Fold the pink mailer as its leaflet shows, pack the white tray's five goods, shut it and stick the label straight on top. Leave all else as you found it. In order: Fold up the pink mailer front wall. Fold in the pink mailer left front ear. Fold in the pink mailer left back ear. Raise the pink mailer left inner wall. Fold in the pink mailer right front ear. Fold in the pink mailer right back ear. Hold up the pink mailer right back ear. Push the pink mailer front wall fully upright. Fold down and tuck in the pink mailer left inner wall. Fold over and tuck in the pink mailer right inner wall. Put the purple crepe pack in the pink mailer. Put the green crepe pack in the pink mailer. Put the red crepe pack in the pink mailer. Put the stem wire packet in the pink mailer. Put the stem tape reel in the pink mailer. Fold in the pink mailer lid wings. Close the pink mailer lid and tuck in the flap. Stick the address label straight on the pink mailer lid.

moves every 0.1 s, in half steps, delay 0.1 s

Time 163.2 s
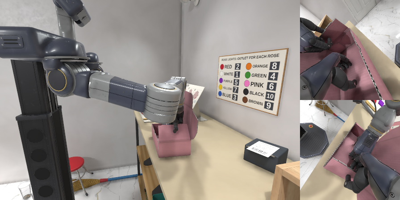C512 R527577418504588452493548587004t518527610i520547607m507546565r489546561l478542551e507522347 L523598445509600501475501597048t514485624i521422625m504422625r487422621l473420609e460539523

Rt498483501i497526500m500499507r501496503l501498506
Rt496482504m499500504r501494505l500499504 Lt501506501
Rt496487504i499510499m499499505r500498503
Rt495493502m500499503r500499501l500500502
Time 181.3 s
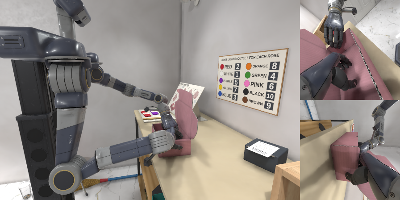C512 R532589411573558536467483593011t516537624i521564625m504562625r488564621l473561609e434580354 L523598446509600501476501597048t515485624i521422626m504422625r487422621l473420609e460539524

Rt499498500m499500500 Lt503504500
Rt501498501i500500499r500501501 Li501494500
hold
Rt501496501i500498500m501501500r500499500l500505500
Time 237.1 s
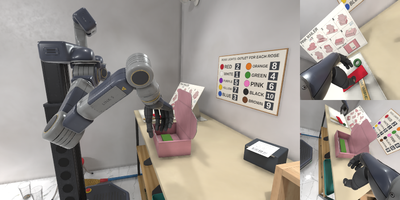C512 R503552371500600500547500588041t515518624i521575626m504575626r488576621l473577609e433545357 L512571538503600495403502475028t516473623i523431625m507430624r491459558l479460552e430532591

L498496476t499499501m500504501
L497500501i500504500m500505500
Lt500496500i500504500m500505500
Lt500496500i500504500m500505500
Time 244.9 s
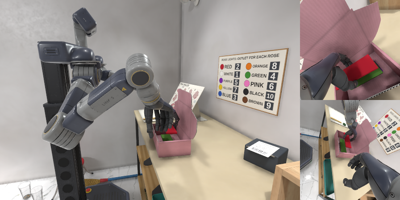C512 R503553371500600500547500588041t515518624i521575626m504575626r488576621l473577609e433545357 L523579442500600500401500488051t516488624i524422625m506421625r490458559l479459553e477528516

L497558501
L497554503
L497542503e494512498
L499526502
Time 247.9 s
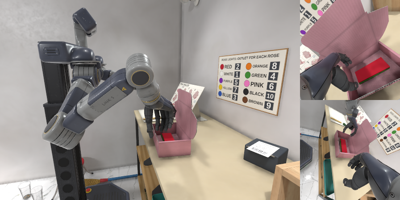C512 R503553371500600500547500588041t515518624i521575626m504575626r488576621l473577609e433545357 L520568451501600500401501488063t515492624i524414625m507414625r490460566l479461559e478525526

hold
hold
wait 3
L494498525t500491500i500509500m500508500
L491498552t500498500i500501500m500501500
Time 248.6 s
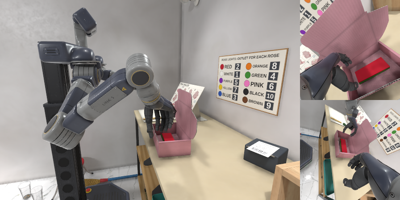C512 R503553371500600500547500588041t515518624i521575626m504575626r488576621l473577609e433545357 L520569451500600500401500488063t515492624i524414625m507414625r490460566l479461559e478525526

L487500582t500494500i499503500m500503500r500500498l500500499
L482500604t500496500i500505500m500505500r500500501l501500500e480510597
L481498618500502500500i500505500m500505500r500500501l500500501e469506610
L480500622499506502500t500496500i500505500m500505500l500500501e454510618
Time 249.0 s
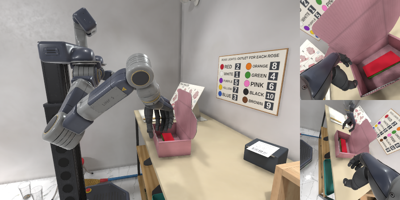C512 R503553371500600500547500588041t515518624i521575626m504575626r488576621l473577609e433545357 L518569464501600500401501488053t515487624i524418625m507418625r490460565l478461559e476528542

L478502621501518503500t500496500i500504500m500504500e435514624
L480500618502534501500t500499500i500501500m500501500e418506626
L480502605500546500500t500495499i500503499m500503499r500500498l501500498e406498618
L480504592500554500500t500499500i500501500m500501500r499500500l501500500
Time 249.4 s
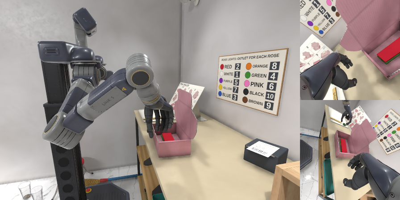C512 R503553371500600500547500588041t515518624i521575626m504575626r488576621l473577609e433545357 L513569494500600500400500502041t516482625i524425625m507425625r490460566l478461560e462530569

L480504578500558500500t500495500i500503500m500503500r500500498l500500499
L483502570500558500500t499501500i500500501m500500501r500500501l500500501
L484502566500558500500m500499500
L484504566500558500500i500499500m500499500
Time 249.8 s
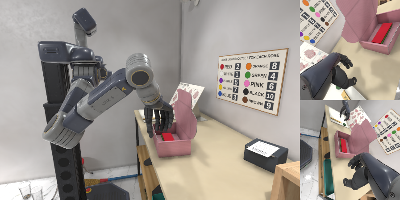C512 R503552371500600500547500588041t515518624i521575626m504575626r488576621l473577609e433545357 L509570511500600500410500543036t515478624i524427625m507427625r490460565l479461559e441529587

L485504564500558500500
L483502564500560500500
L483502564500560500500
L483506562500560500500
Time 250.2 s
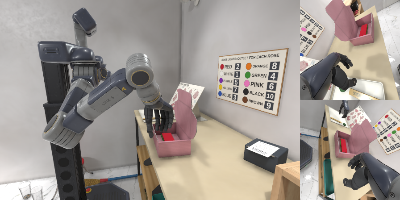C512 R503552371500600500547500588041t515518624i521575626m504575626r488576621l473577609e433545357 L506571523500600500432500573039t515480624i524426625m507426625r490460566l479461560e429529592

L483512562500560500500
L482522559500556500500e508502496
L487548544502542501500e509512492
L493572527503526499500e506524489
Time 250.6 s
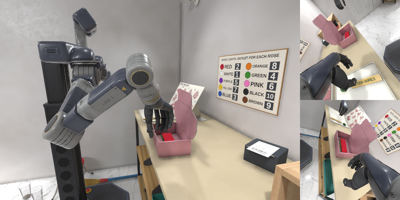C512 R503552371500600500547500588041t515518624i521575626m504575626r488576621l473577609e433545357 L503573537500600499470501595039t515480624i524426625m507426625r490460566l479461560e428531592

L494570513502512501500e504526489
L496550505502504501500e501520492
L498524499e502510494
L498506499
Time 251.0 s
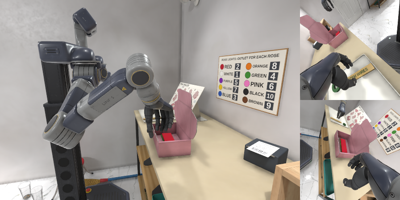C512 R503553371500600500547500588041t515518624i521575626m504575626r488576621l473577609e433545357 L502587542500600500486500599039t515480624i524426625m507426625r490460566l479461560e428536590

hold
hold
hold
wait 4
L496512499
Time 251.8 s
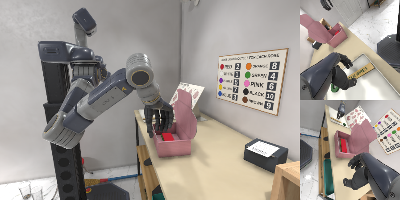C512 R503553371500600500547500588041t515518624i521575626m504575626r488576621l473577609e433545357 L502588542500600500486500599039t515480624i524426625m507426625r490460566l479461560e428536590

L493528496498502499500
L491536495
L492536497500502500500
L494532500
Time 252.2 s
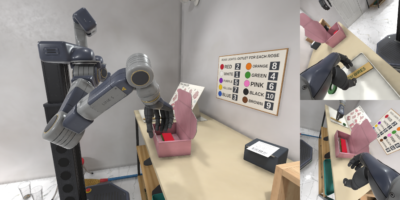C512 R503553371500600500547500588041t515518624i521575626m504575626r488576621l473577609e433545357 L501593541500600500487501599039t515480624i524426625m507426625r490460566l479461560e427539589

L496526501
L498514499
hold
hold
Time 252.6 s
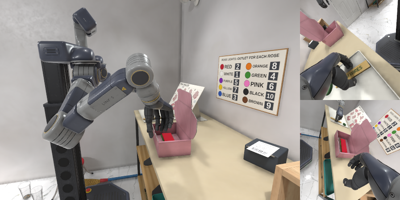C512 R503552371500600500547500588041t515518624i521575626m504575626r488576621l473577609e433545357 L500598541500600500488500599039t515481624i524427625m507427625r490460566l479461560e427542587

hold
L497504501t500495500i500505500m500505500
hold
Li500505500m500505500
Lt500496500i500505500m500505500
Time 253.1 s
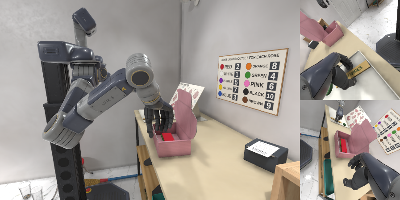C512 R503553371500600500547500588041t515518624i521575626m504575626r488576621l473577609e433545357 L500598541500600500488500599033t515479624i524430625m507431625r490460566l479461560e427542587

Lt500496500i500505500m500505500
Lt500496500i500506500m500505500
Lt500495500i500506500m500505500
Lt500495500i500506500m500505500
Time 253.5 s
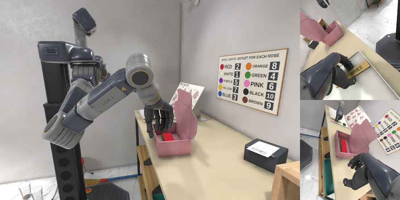C512 R503553371500600500547500588041t515518624i521575626m504575626r488576621l473577609e433545357 L500598541500600500488500599026t515477624i524435626m507437625r490460566l479461560e427542587

Lt500499500i500507500m499500500
Li500507500
Lt501493499i499503499m500503499r500500499l500500499
Lt501490498m500505498r500500497l500500497
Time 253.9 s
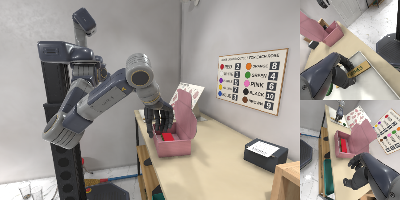C512 R503553371500600500547500588041t515518624i521575626m504575626r488576621l473577609e433545357 L500598541500600499488501599024t515477625i525439627m506438626r490460566l479461560e427542587

Li499502498m500504499
Li499504498m500504499r500500497l501500497
Lr500500497
Ll501499498
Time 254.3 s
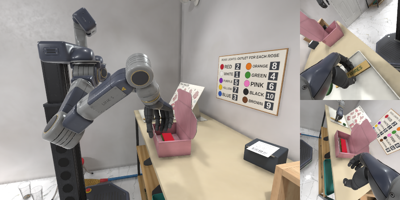C512 R503553371500600500547500588041t515518624i521575626m504575626r488576621l473577609e433545357 L500598541500600500488500599022t515475624i524438625m506438626r490460562l479461556e427542587

hold
L497498501r500499498l500499498e503492503
L497488501
L497478501
L497472501
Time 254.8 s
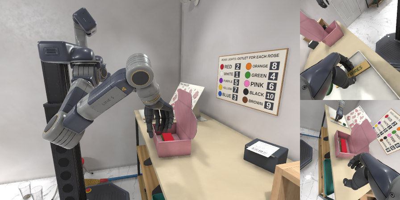C512 R503553371500600500547500588041t515518624i521575626m504575626r488576621l473577609e433545357 L500597541500600500488500599022t515475624i524438625m506438626r490459560l479459554e427540588

L497478501
hold
L498496499
hold
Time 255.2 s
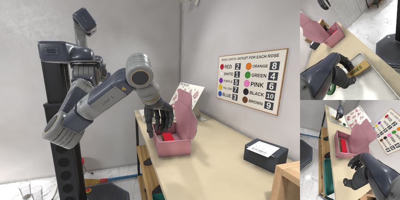C512 R503552371500600500547500588041t515518624i521575626m504575626r488576621l473577609e433545357 L500593541500600500488500599022t515475624i524438625m506438626r490459559l479459553e427539589

hold
L497482501
L498462499
L499448496500496500500
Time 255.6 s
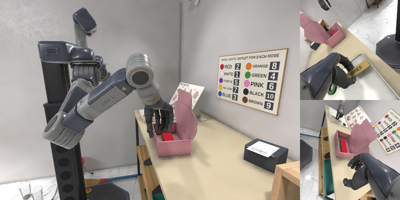C512 R503552371500600500547500588041t515518624i521575626m504575626r488576621l473577609e433545357 L500592541500600500488500599022t515475624i524438625m506438626r490459559l479459553e427538589

L502444488500488500500e503474511
L506450477500476500500m500505498e498476512
L509460467500468500500
L508468463500464500500
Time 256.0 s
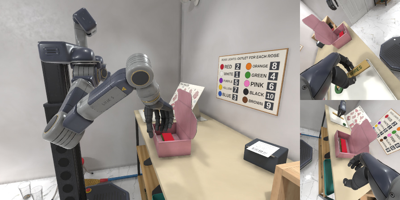C512 R503553371500600500547500588041t515518624i521575626m504575626r488576621l473577609e433545357 L501580537500600500475500597022t515475624i524438625m507439626r490459559l479459553e427534591

L508472463501464498500
L508478463501464498500
L508482463498464499500e508486503
L509486461498464499500
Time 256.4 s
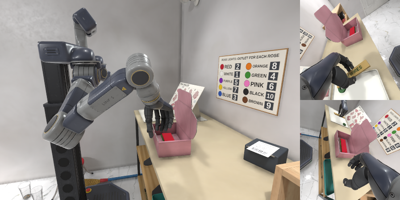C512 R503552371500600500547500588041t515518624i521575626m504575626r488576621l473577609e433545357 L503575530500600501453499588022t515475624i524438625m507439626r490459559l479459553e427532592

L509488461500464500500
L508490463500464500500
L508492463500464500500i500503500m499505498
L508494463498464499500
